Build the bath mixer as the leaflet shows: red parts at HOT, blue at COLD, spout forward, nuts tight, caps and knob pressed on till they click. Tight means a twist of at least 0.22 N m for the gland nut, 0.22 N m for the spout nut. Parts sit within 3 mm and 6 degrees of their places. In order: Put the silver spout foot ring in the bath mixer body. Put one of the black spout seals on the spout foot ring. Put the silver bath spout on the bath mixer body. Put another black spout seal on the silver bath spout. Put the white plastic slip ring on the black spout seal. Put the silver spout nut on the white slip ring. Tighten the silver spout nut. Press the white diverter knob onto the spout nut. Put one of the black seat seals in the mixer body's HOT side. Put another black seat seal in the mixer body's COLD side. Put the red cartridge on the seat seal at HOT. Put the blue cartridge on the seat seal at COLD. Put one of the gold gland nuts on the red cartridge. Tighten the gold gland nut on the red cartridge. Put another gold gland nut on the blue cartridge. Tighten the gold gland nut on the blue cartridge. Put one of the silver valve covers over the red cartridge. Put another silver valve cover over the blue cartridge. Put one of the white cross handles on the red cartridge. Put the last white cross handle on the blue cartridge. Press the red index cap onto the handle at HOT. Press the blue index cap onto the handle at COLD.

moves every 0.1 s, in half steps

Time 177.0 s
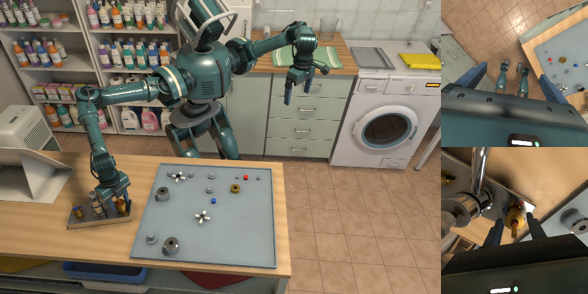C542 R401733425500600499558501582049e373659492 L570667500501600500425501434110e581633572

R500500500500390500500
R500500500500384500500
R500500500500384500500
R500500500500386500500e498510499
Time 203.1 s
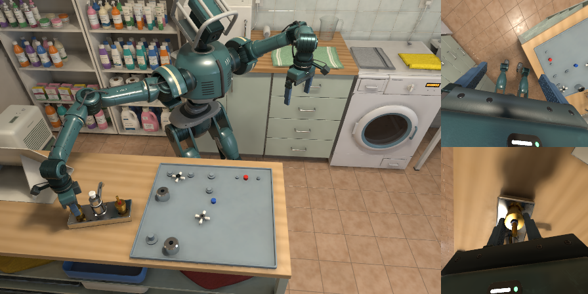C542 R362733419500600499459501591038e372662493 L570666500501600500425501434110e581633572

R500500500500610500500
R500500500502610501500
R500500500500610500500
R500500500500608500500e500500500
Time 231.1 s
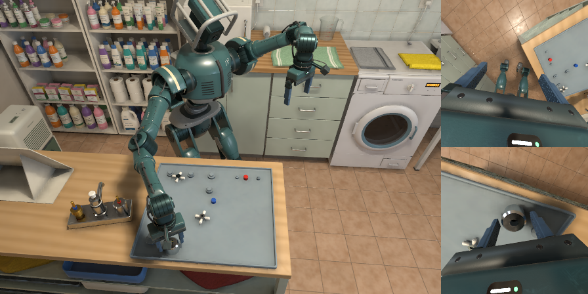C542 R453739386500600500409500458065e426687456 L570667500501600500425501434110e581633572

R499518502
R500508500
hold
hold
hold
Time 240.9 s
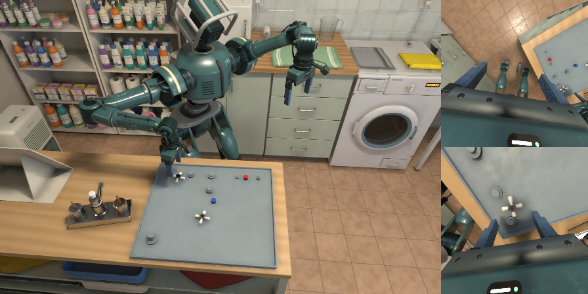C542 R449729467499600500474500403073e377667485 L570667500501600500425501434110e581633572

R502514501
R500506500
R498502499
R498502499
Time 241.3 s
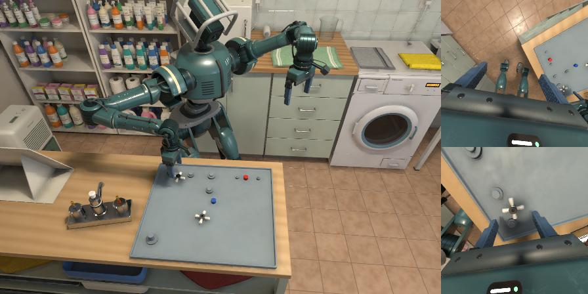C542 R449731467500600500474500403073e377668484 L570667500501600500425501434110e581633572

hold
hold
hold
R504520501500504500500
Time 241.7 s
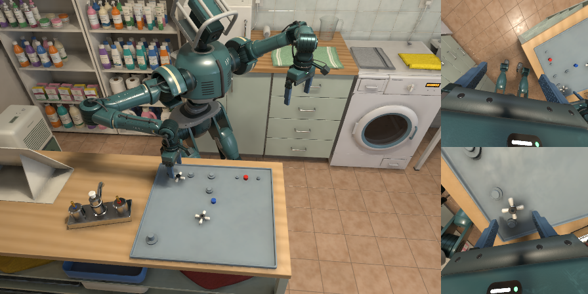C542 R449732467500600500474500403073e377668484 L570666500501600500425501434110e581633572

R509540502498506499500
R508550503
R503548502
R500538500
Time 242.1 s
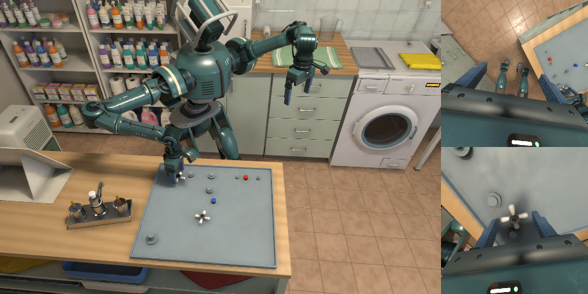C542 R451742468500600500472500404073e379669482 L570667500501600500425501434110e581633572

R500524500
R500512500
hold
hold
hold
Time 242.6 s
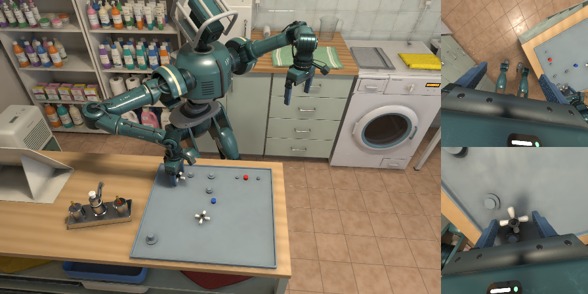C542 R451745467500600500472500404073e379670481 L570667500501600500425501434110e581633572

R500500500500500500470
hold
hold
hold
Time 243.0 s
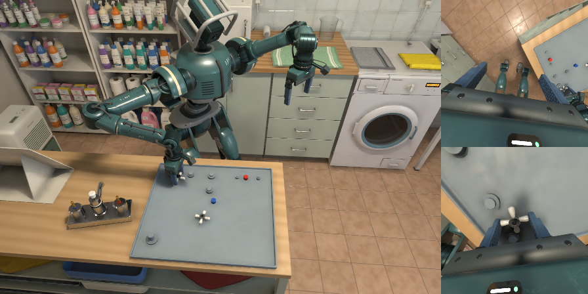C542 R451745467500600500472500404058e379670481 L570667500501600500425501434110e581633572

hold
hold
R500486500
R497464498
R481448482500512500500
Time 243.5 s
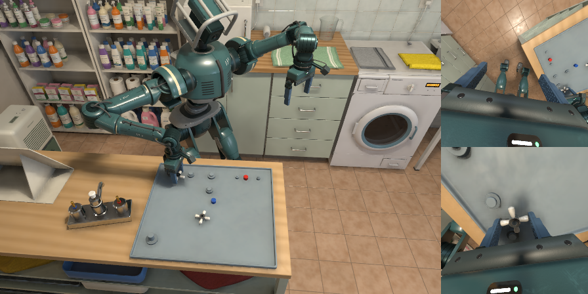C542 R450741467500600500472500404057e378669482 L570667500501600500425501434110e581633572

R456444463502530501500e472478539
R438448446502544501500e469480547
R429454439500550500500e470484548
R424460435499550502500e475484541
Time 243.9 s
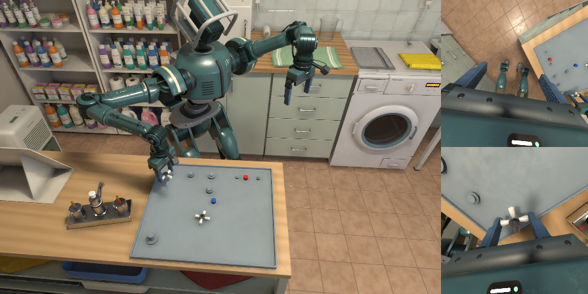C542 R438730457500600500445501417057e372665491 L570666500501600500425501434110e581633572

R422460434499550502500
R425460434499550502500
R424460435499552502500
R424460435499552502500
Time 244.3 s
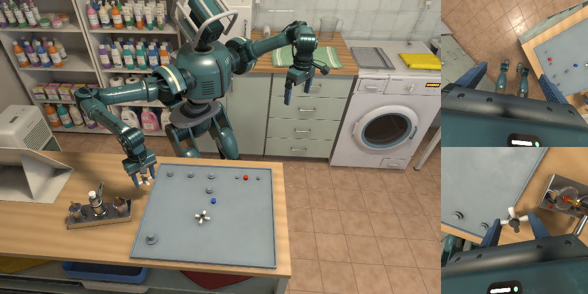C542 R421721442500600500417500444057e370662497 L570667500501600500425501434110e581633572

R424460435500550500500
R427466435500548500500
R431474438499548502500
R447490454499538502500
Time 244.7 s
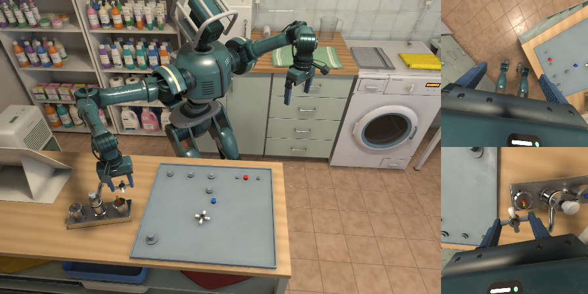C542 R407714430501600501404501474057e371662495 L570667500501600500425501434110e581633572

R471512475499518502500
R489522491
R497514498
R500506500
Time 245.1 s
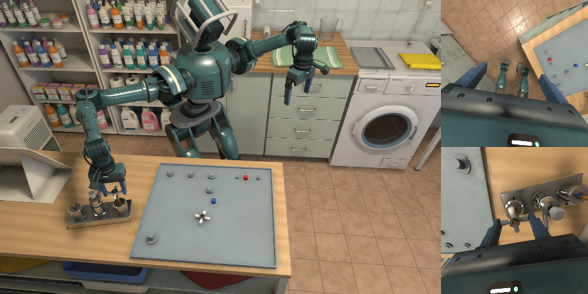C542 R401716425500600500401500486057e371662494 L570667500501600500425501434110e581633572

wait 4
R500500500
hold
hold
R500510500
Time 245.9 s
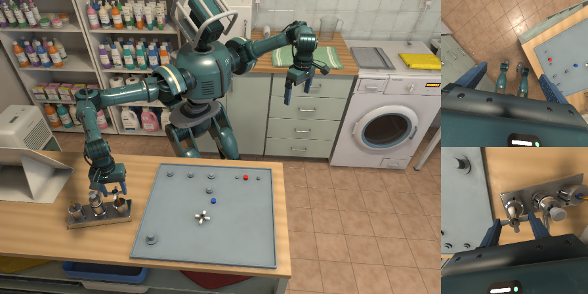C542 R401717425500600500401500486057e371662494 L570667500501600500425501434110e581633572

R500522500
R500522500
R500520500
R502528501
